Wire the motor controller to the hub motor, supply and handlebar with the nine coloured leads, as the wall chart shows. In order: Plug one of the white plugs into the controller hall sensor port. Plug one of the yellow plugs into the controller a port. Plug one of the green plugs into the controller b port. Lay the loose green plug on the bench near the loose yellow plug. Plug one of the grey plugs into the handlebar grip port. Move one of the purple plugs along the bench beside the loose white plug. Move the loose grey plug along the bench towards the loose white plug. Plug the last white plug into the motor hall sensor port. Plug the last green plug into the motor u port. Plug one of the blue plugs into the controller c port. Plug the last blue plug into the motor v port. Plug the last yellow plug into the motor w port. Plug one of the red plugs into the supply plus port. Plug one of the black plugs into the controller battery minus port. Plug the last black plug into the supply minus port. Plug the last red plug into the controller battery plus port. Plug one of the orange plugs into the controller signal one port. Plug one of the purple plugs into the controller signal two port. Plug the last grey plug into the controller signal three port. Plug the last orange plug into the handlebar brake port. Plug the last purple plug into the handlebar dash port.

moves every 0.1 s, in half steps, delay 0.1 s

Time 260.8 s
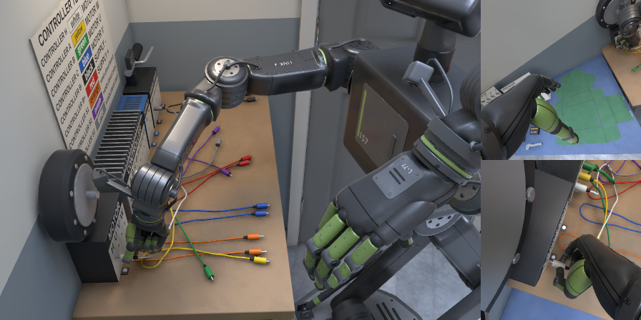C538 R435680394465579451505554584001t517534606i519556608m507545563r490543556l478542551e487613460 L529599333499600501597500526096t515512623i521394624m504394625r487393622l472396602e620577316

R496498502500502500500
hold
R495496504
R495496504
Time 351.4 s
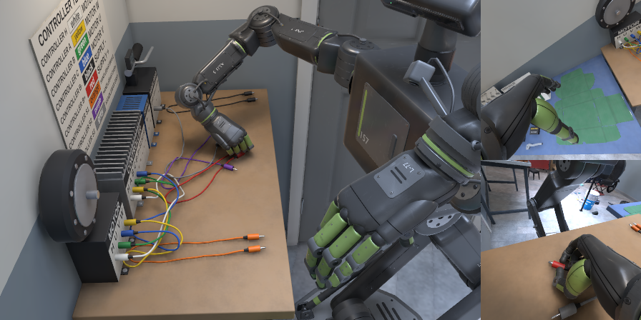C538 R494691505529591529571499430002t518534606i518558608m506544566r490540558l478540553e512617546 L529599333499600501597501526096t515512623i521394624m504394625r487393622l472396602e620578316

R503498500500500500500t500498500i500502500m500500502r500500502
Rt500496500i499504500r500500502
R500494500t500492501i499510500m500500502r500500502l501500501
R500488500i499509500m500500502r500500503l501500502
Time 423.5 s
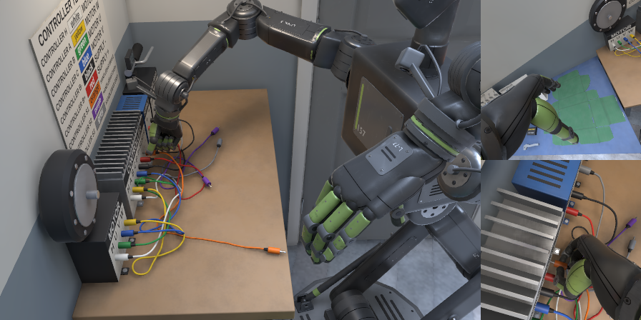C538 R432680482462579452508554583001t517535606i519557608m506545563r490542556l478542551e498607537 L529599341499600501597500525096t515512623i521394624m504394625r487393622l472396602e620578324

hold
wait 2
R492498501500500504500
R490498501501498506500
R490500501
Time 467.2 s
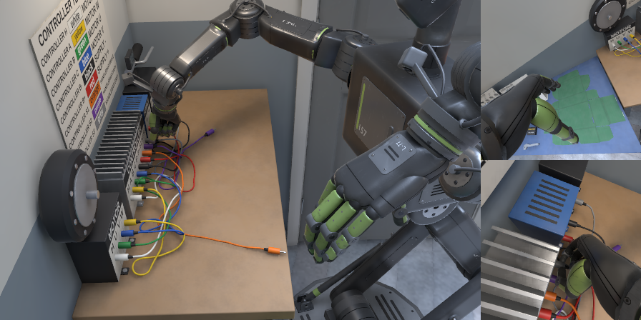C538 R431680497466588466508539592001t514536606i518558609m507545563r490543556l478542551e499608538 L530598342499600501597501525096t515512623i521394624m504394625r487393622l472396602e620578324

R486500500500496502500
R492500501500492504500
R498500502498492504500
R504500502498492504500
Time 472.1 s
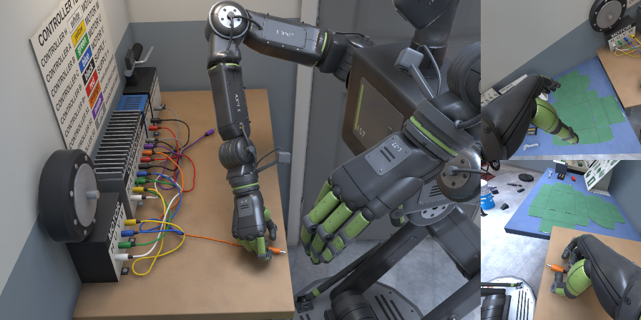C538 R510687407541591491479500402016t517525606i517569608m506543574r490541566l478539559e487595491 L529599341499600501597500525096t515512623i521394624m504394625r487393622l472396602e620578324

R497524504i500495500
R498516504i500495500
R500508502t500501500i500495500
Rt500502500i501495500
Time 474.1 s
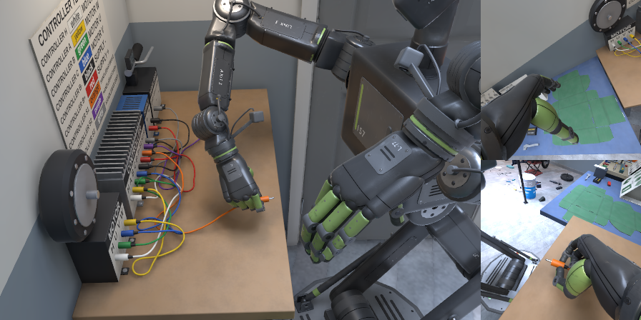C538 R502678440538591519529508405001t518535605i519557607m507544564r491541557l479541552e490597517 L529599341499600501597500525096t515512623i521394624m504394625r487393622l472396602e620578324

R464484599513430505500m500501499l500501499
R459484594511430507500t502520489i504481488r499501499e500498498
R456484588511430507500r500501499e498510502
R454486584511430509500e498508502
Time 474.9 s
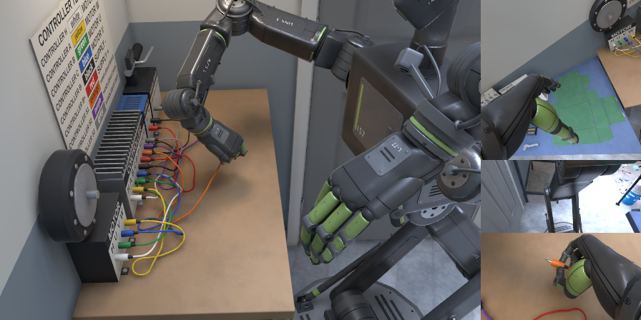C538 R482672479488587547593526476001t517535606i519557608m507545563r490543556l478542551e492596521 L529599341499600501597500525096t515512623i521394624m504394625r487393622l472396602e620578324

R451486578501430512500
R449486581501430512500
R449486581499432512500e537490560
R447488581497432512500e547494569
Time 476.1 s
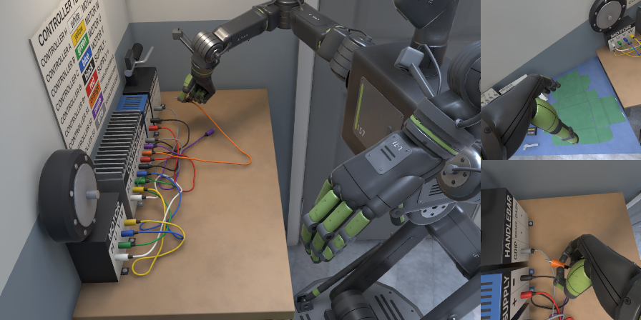C538 R450669536445578470526550583001t517535606i519557608m507545563r490543556l478542551e537618568 L529599342499600501597501525096t515512623i521394624m504394625r487393622l472396602e620578324

R452548586492452503500
R450546552496470502500
R454538524500484502500
R473522507
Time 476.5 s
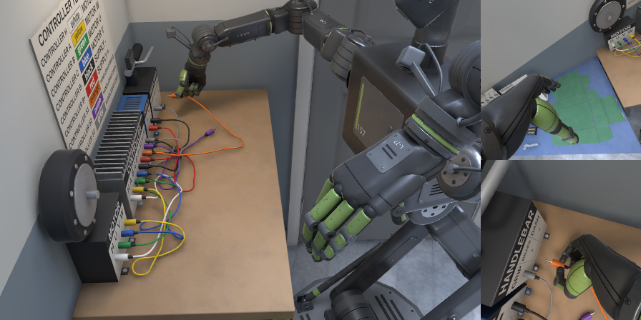C538 R441678551455575451500555584001t517535606i519557608m507545563r490543556l478542551e536618567 L529598342499600501597501525096t515512623i521394624m504394625r487393622l472396602e620578324

R492506501500498502500
Rt503518489i504482488
R502498500t503514492i503486492m500500499r500501499
Rt502509495i502490495
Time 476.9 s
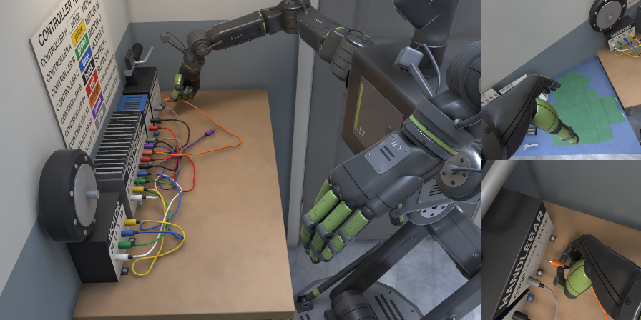C538 R439680551456575450498555584001t517535606i519557608m507545563r490543556l478542551e535618567 L529598342499600501597501525096t515512623i521394624m504394625r487393622l472396602e620578324

hold
R494498501501500492500
R490498501500500484500
R486498502500500484500
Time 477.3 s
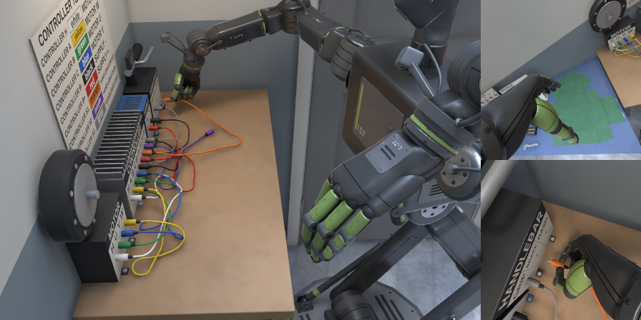C538 R438680552459576450500555584002t518534606i519557608m507545562r490544555l478542550e532616566 L529598342499600501597501525096t515512623i521394624m504394625r487393622l472396602e620578324

R488498501501500490500
R490498499
R490498499
R490498499
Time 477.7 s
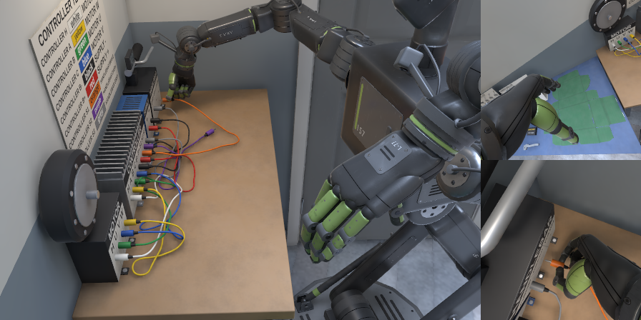C538 R436681552464579450503554584002t518534606i520557608m507545562r490544555l478542550e527614564 L529599342499600501597500525096t515512623i521394624m504394625r487393622l472396602e620578324

R492496499
R494496499
R496498498
hold
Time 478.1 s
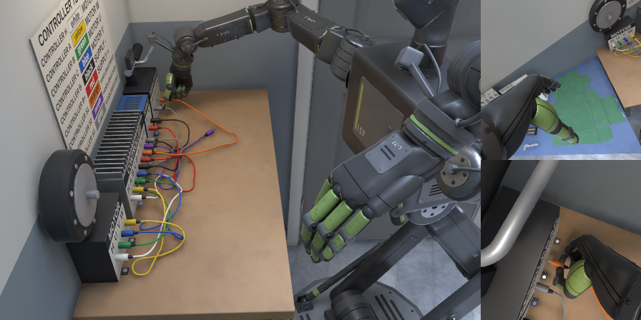C538 R434680552464579450503554584002t518534606i520557608m507545562r490544555l478542550e526614563 L529598342499600501597500525096t515512623i521394624m504394625r487393622l472396602e620578324

R498498500
R496498500500502500500
R496498498500502498500
R496498497500502498500t502511495i501489494m500500501r500500501
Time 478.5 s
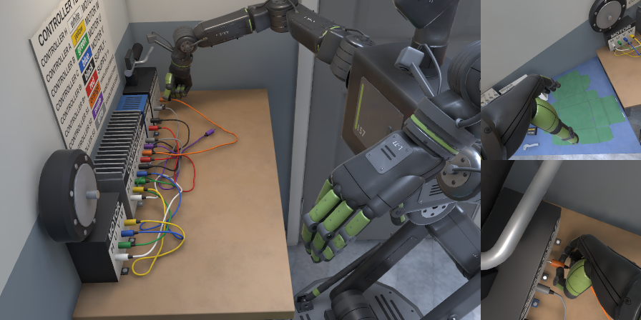C538 R434681552463579451504554584002t517534606i520557608m507545562r490544555l478542550e525614562 L529598342499600501597501525096t515512623i521394624m504394625r487393622l472396602e620578324

R496498497500502498500t503513493i502487492
R496498498t503515492i502485491
R496498498500502500500t504517490i504483489
R494498499t504519489i504482488
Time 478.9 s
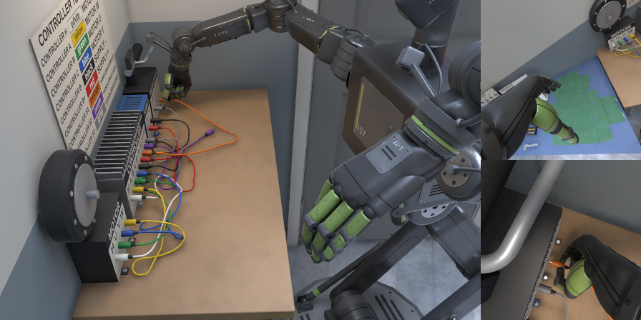C538 R433681552464579451506555584001t517534606i519557608m507545563r490543556l478542551e524614562 L529598342499600501597501525096t515512623i521394624m504394625r487393622l472396602e620578324

Rt504520488i503481487
R494498499i504481487
hold
hold
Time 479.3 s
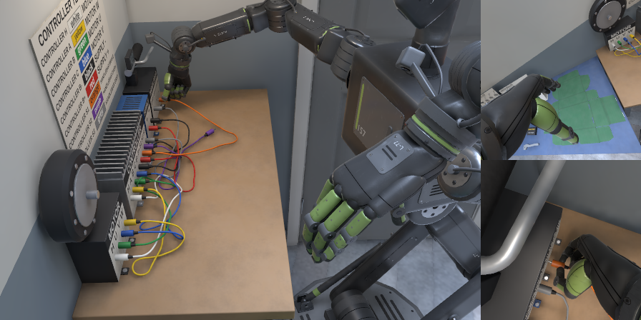C538 R433681552463579451506555584001t517535606i519556608m507545563r490543556l478542551e524614562 L529598342499600501597501525096t515512623i521394624m504394625r487393622l472396602e620578324

R492498499500500498500
R488496499500498496500
R488498499
R488498497500502498500
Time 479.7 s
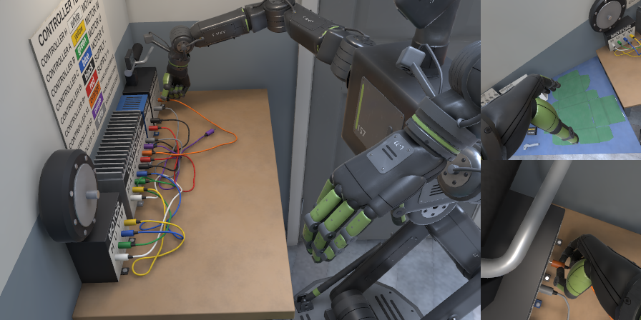C538 R432680552465580451507555584001t516535606i519556608m507545563r490543556l478542551e522613561 L529598342499600501597501525096t515512623i521394624m504394625r487393622l472396602e620578324

R488498497500504498500
R486498498502504498500
R483498496502504496500
R481496496500506496500t506520487
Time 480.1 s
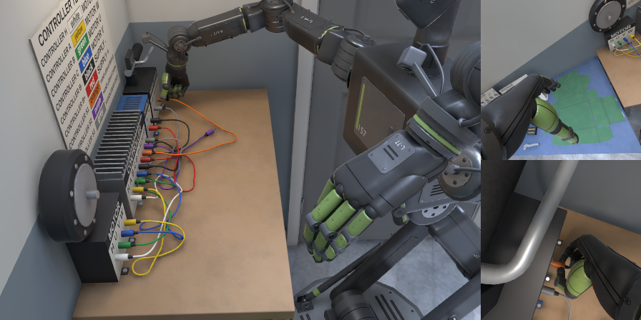C538 R432680552465581452510554584001t515535606i519556608m507545563r490543556l478542551e520613559 L529598342499600501597501525096t515512623i521394624m504394625r487393622l472396602e620578324

R479496494
R477498495500504500500
R479498494500502498500
R481496494500502498500t505520488
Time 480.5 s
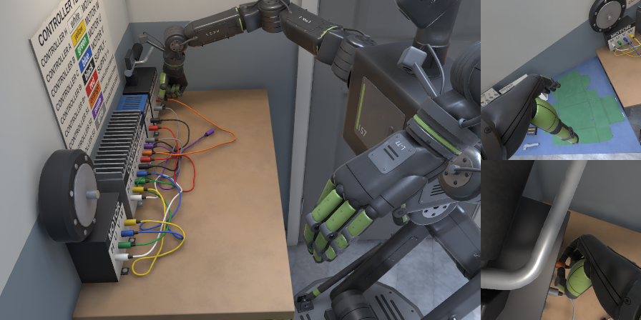C538 R430680552465581453514554583001t515535606i519557607m507545563r490543556l478542551e518612558 L529598342499600501597501525096t515512623i521394624m504394625r487393622l472396602e620578324

R479496494
hold
R485498496500498502500
R492500497498494504500
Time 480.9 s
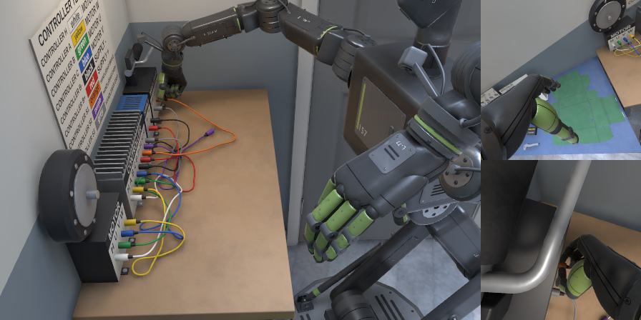C538 R430680552466582454516554583000t513535605i519557608m507545563r490543556l478542551e517612557 L530598342499600501597501525096t515512623i521394624m504394625r487393622l472396602e620578324

R498500498499490506500
R502500500501490506500
R502500498500494504500
hold
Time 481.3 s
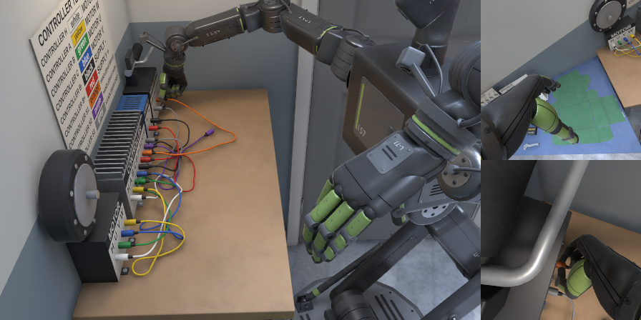C538 R430680552465580452509554584001t515535606i519557608m507545563r490543556l478542551e520613559 L529598342499600501597501526096t515512623i521394624m504394625r487393622l472396602e620578324

hold
Rt503515492i503485491
R500496498t501505497i501494497
R511482505t500499500i500501500
R524464511500504500500t500497500i500503500
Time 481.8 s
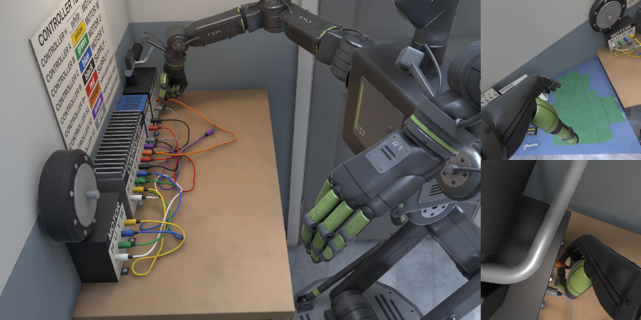C538 R431679552465580452509554584002t515535606i519558609m507545563r490543556l478542551e521613560 L529599342499600501597500525096t515512623i521394624m504394625r487393622l472396602e620578324

R543454503504522500500t500495500i500504499
R557454485510542497500t501491501i499511499m500499505r500498503l500498504
R557466471514556496500i499509500m500499506r500499503l500499503
R550480462513564494500t501496500m500500506r500498506l501498505
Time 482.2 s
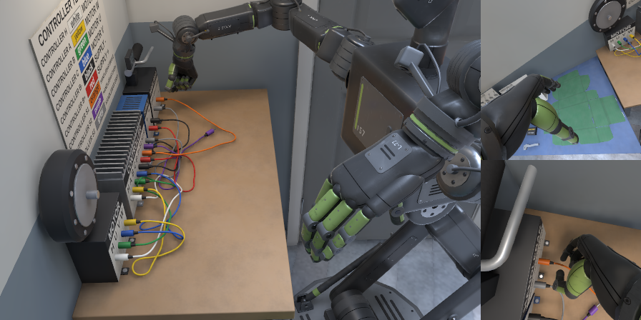C538 R441671551455583467532549581014t516526606i518567607m507544567r490542558l478540553e528613564 L529598342499600501597501525096t515512623i521394624m504394625r487393622l472396602e620578324

R543490457513566492500t501499500m500500506r500499503l500499503e476478485
R537496457513564490500m500499505
R533498460511566489500m500499504r500500502l500500502
R533500460508566487500r500500503
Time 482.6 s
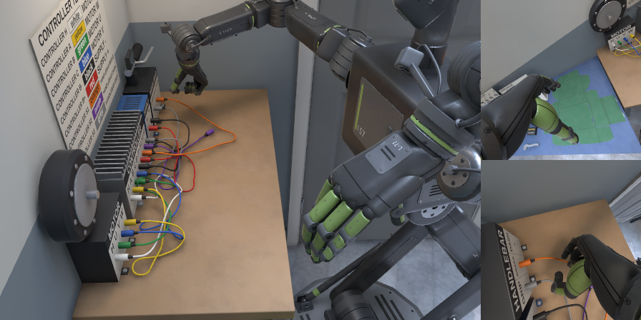C538 R449670543452588498570540560016t517525606i518569608m507543573r490541562l478539556e521609560 L529599342499600501597500525096t515512623i521394624m504394625r487393622l472396602e620578324

R531498460508564487500r500500502l501500502
R531498460506564485500r500500502
R532500462504566485500l500500502
R532502462504566485500
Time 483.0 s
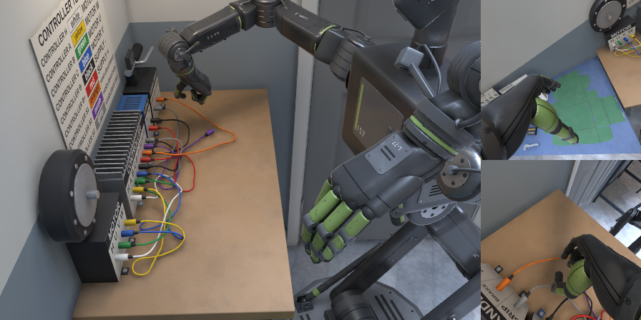C538 R456670536466591523593529521016t517525606i518569608m507543574r490541565l479539559e512606552 L529599341499600501597500525096t515512623i521394624m504394625r487393622l472396602e620578324

R532506462502564484500r500499501l500500501
R532512462498564484500e475502477
R530520464496564486500e482506484
R528530466496564486500e489516491
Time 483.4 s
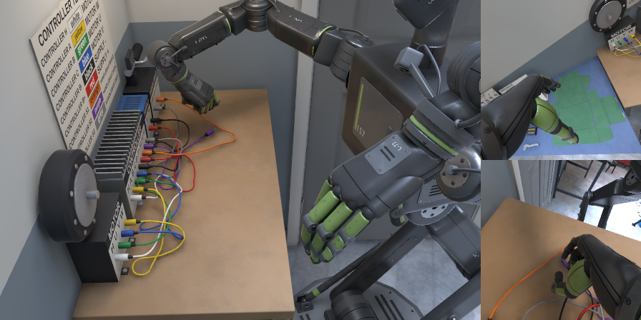C538 R464673528491594534595518474016t517525606i518569608m507543574r490540566l478539560e506607547 L529599341499600501597500525096t515512623i521394624m504394625r487393622l472396602e620578324

R525542473494562487500e494522497
R518552480493554489500
R511554489495538495500
R505546493498522498500
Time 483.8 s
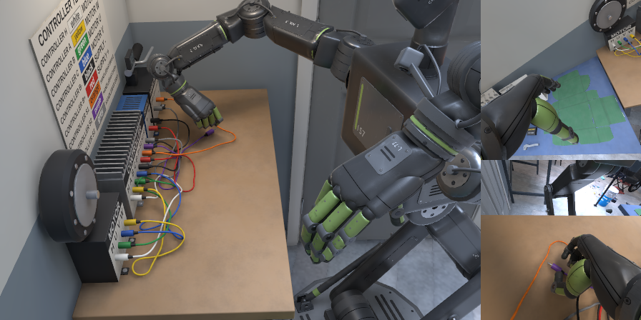C538 R468684523512595530579510439016t517525606i518569608m507543574r490540566l478539560e505612546 L529599342499600501597500525096t515512623i521394624m504394625r487393622l472396602e620578324

R504526498
R502508500498502500500
hold
hold
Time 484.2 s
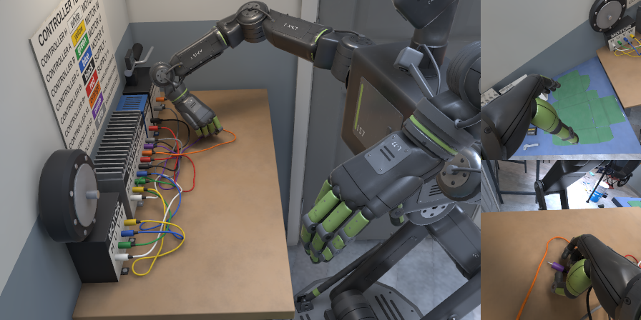C538 R469687523514595529576509436016t517525606i518569608m507543574r490540566l478539560e504614546 L529599341499600501597500525096t515512623i521394624m504394625r487393622l472396602e620578324

R502510500500502500500t501505500i500495500
R504522502500506500500
R504522502i500495500
R502516500t500502500i500495500
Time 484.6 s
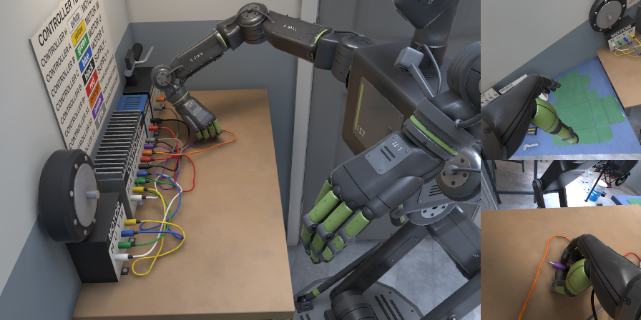C538 R469691523514595529574509434009t518530606i518564608m507543574r490540566l478539560e504615546 L529599342499600501597500525096t515512623i521394624m504394625r487393622l472396602e620578324

Ri501495500
R500500500t500502500i501495500
Rt500503500i501495500
Rt500504500i500495500
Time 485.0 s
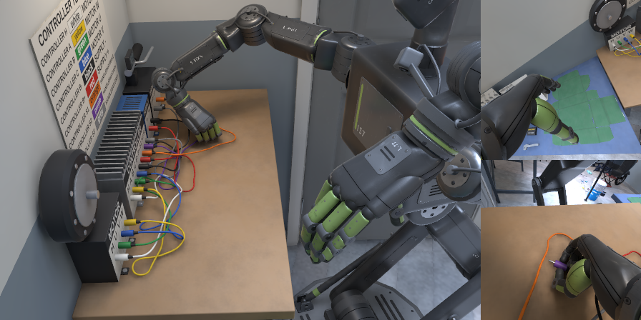C538 R469692523514595528574509434004t517532607i519558608m507543574r490540566l478539560e504616546 L529599341499600501597500525096t515512623i521394624m504394625r487393622l472396602e620578324

Rt500501499i500498499
Rt501505497i501494496m500500498r500500498l501500498
Rt501510494i502490493m500500497r500500497
Rt501512494i502489493m500500497l501500497
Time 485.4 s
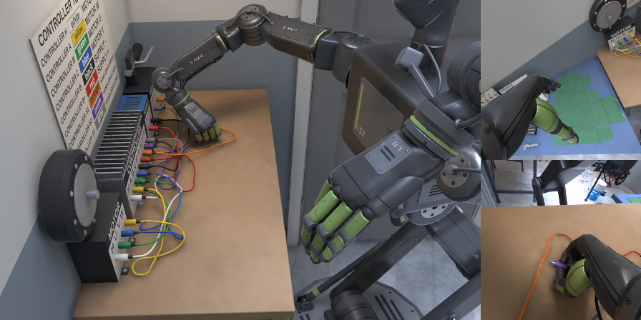C538 R469692523514595528575509434001t518533606i519557607m507543572r490540564l479539558e504616546 L529599342499600501597500525096t515512623i521394624m504394625r487393622l472396602e620578324

R502496500t501513493i502488492m500500497r500500497
R502482500t502517490i504483488m500500497r500500497l500500498
R500466502500498500500t502518490i503482488m500500497l500500498
R499452508502482504500t503520488i501480487m500500497r500500497l500500498
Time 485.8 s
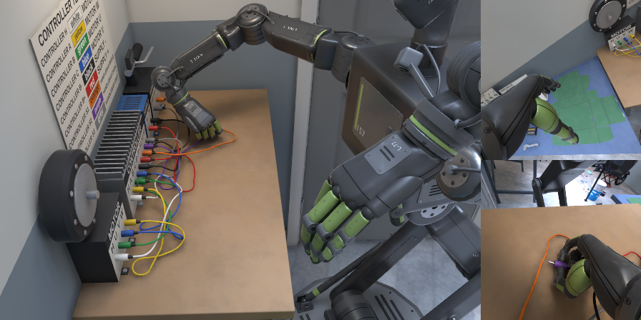C538 R469689523514595528575509434001t517534606i520557607m507543568r491540561l479539555e505614547 L529599342499600501597500525096t515512623i521394624m504394625r487393622l472396602e620578324

R497446512505464505500m500500497l500501498
R496450519507450509500i504480486m500500497r500501497l500501498
R493458523507442509500
R491470529507440511500m500501498l500501498
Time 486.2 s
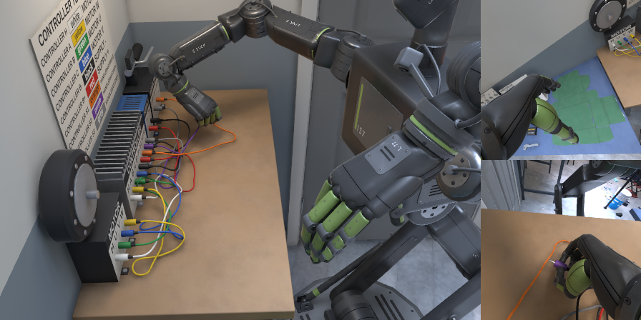C538 R467679527497594534592516464000t517535606i519556608m507543565r491541558l479540553e506610548 L529599341499600501597500525096t515512623i521394624m504394625r487393622l472396602e620578324

R490478531505440511500m500501498r499501499e518482514
R490486533503440512500e522488519
R490490533501440512500e529492525
R488492534499440512500m500501499r500501499l500501499
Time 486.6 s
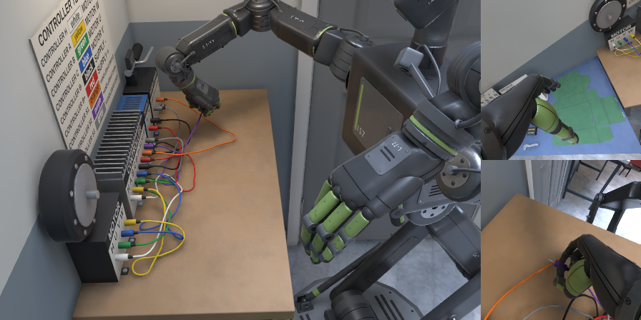C538 R464675534474592530596525508001t518535606i518556608m507544563r490541557l478541552e511607552 L529599341499600501597500525096t515512623i521394624m504394625r487393622l472396602e620578324

R488494532499440512500
R486496532497440512500
R484496534495440513500
R484496532495442513500
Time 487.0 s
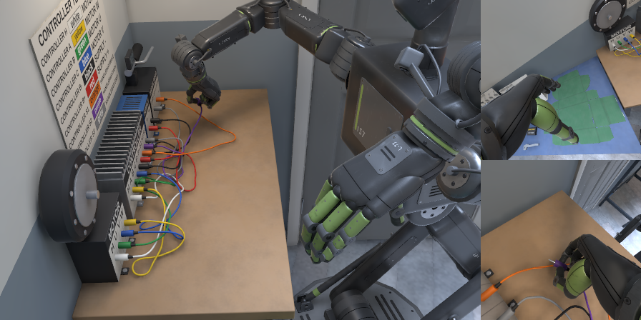C538 R459675540456589512581534548001t518535606i518556608m507545562r490542556l478542551e521610560 L529599342499600501597500525096t515512623i521394624m504394625r487393622l472396602e620578324

R482498532493440511500
R480498533493440509500
R478498537491440509500
R474498537491442509500
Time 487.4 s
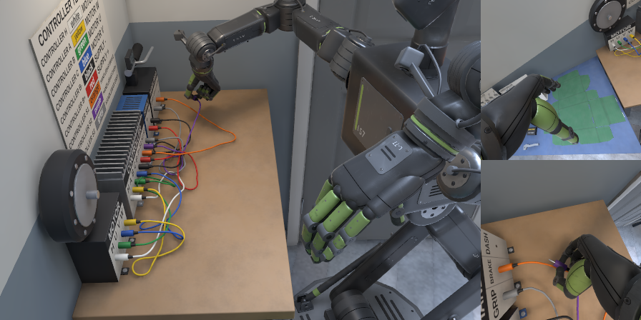C538 R455674547450585485550543576001t518535606i518556608m507545562r490542556l478542551e533616566 L529599342499600501597500525096t515512623i521394624m504394625r487393622l472396602e620578324

R474500537493448507500
R476500533493458505500
R479500527494470503500
R488500516498484502500
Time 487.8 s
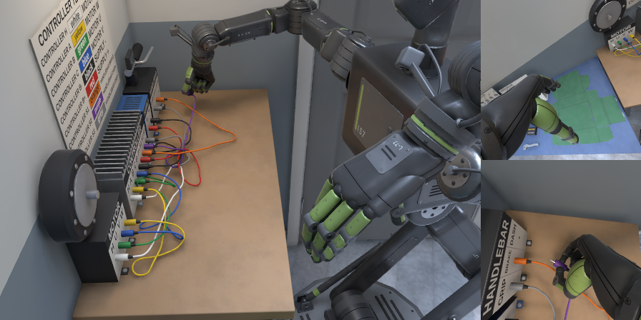C538 R450675553455582465522548585001t518535606i519556608m507545562r490542556l478542551e539619569 L529598342499600501597501525096t515512623i521394624m504394625r487393622l472396602e620578324

R497498504
hold
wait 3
R498500502
R497500506498496500500
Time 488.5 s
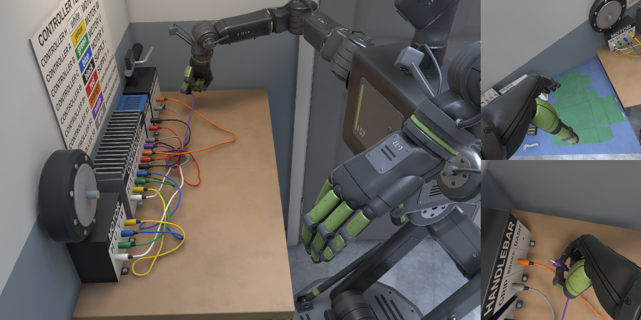C538 R449675554455582464520548585001t518535606i519556608m507545562r490542556l478542551e539619569 L529598342499600501597500525096t515512623i521394624m504394625r487393622l472396602e620578324

R497500510
R497500510498496500500
R495502511498494500500
R495502511500494500500
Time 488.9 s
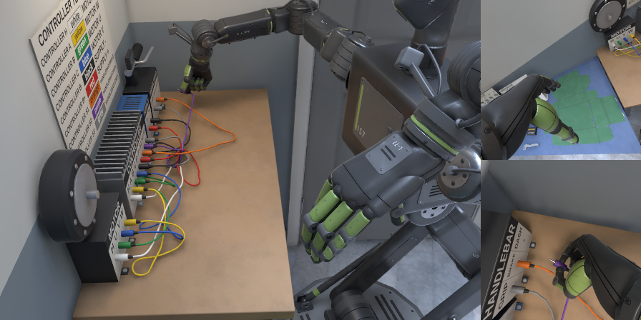C538 R448675556456581462517550585001t518534606i519556608m507545562r490542556l478542551e540619569 L529598342499600501597500525096t515512623i521394624m504394625r487393622l472396602e620578324

R495500511500494500500
R493500511498494500500t502520489i505480485r500501500
R493500511498494500500
R495502511498494500500
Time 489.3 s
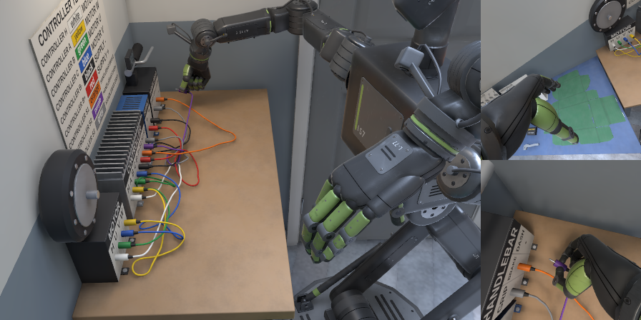C538 R447676558458581459514550585001t518534606i518556608m507545562r490543556l478542551e539619569 L529598342499600501597500525096t515512623i521394624m504394625r487393622l472396602e620578324

R495502511498492500500
R495502511498492500500
R495500511498492500500
R493500511498492500500
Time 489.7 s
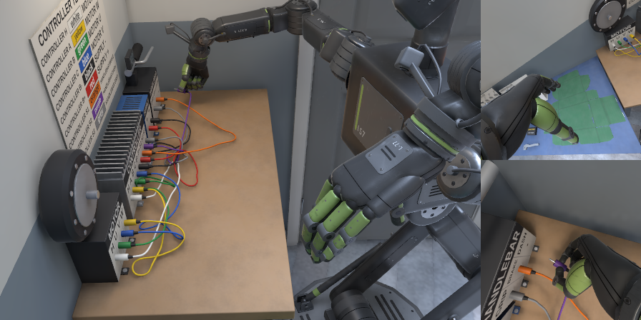C538 R446677560460580456509552585001t519534606i519556608m507545562r490543556l478542551e539619569 L529598342499600501597500525096t515512623i521394624m504394625r487393622l472396602e620578324

R493502509498494500500
R493502511498494500500
R493502511498494500500
R495502509498492500500
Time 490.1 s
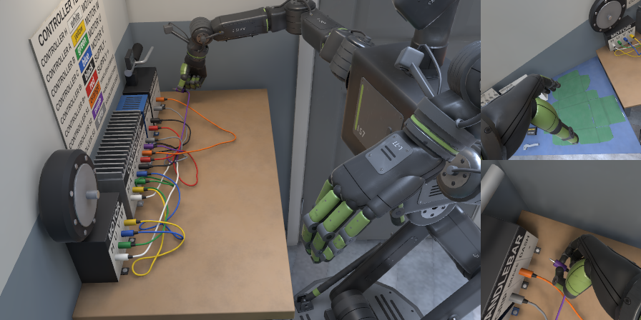C538 R444677562462579452505553585001t519534606i519556608m507545562r490543556l478542551e538619568 L529599342499600501597500525096t515512623i521394624m504394625r487393622l472396602e620578324

R495502509500492500500
R493502509500494500500
R491502509498496500500
R491504507498496500500
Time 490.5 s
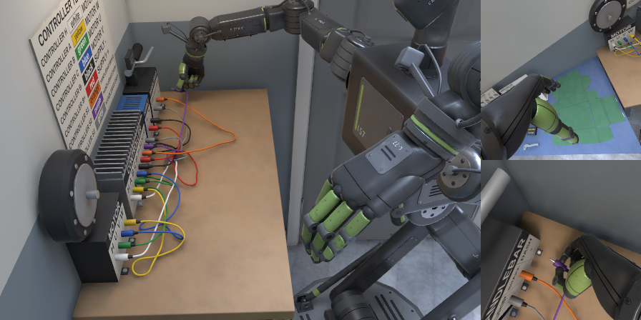C538 R443678564464579450501554584001t519534606i519556608m507545562r490543556l478542551e536618568 L529598342499600501597501525096t515512623i521394624m504394625r487393622l472396602e620578324

R491504507500496500500
R493502507500496500500t500520488i505480484
R493502505
R490504503
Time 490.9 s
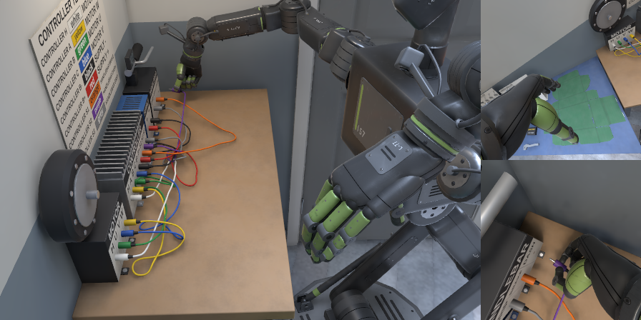C538 R441679565465579449499554584001t519534606i519556608m507545562r490543556l478542551e534617567 L529599342499600501597500525096t515512623i521394624m504394625r487393622l472396602e620578324

R490502503
R490502501
hold
hold
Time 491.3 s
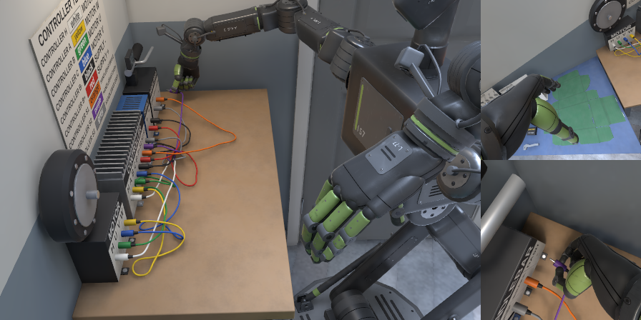C538 R439680565465579449498554584001t519534606i519556608m507545562r490543556l478542551e532617566 L529599342499600501597500525096t515512623i521394624m504394625r487393622l472396602e620578324

hold
hold
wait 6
R505500505504504500500
R505500509510508499500
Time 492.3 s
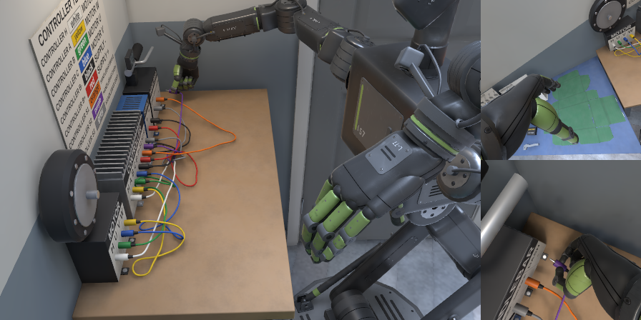C538 R439680565465579450499553585001t519534606i519556608m507545562r490543556l478542551e532617566 L529599342499600501597500525096t515512623i521394624m504394625r487393622l472396602e620578324

R505498511512510499500
R507498509514512500500
R507498509514514500500
R505500511516514498500
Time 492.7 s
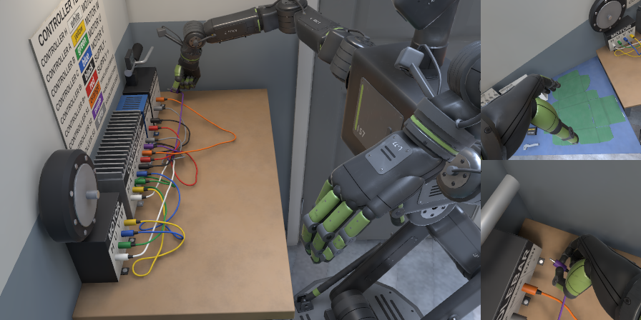C538 R440681567461583461507545589001t519534606i519556608m507545562r490543556l478542551e533617566 L529599342499600501597500525096t515512623i521394624m504394625r487393622l472396602e620578324

R505500511516514498500
R505500509516516498500
R507500509518516498500
R507498511518514496500
